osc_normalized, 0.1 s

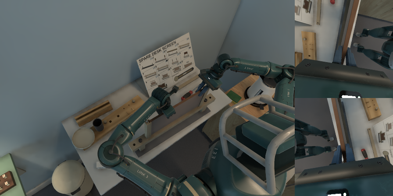R 413 -177 300, 1 50 -87, 100 -2 0, 13. L 417 32 298, 0 -25 -97, -100 2 0, 13. Base. Camera 85 375 1220, 42 -29 -86, -56 -83 0

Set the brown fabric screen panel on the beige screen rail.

[0.000, 0.000, 0.000, 0.000, 0.000, 0.000, 0.57, 0.000, 0.000, 0.000, 0.000, 0.000, 0.000, 0.57, 0.000, 0.000, 0.000]
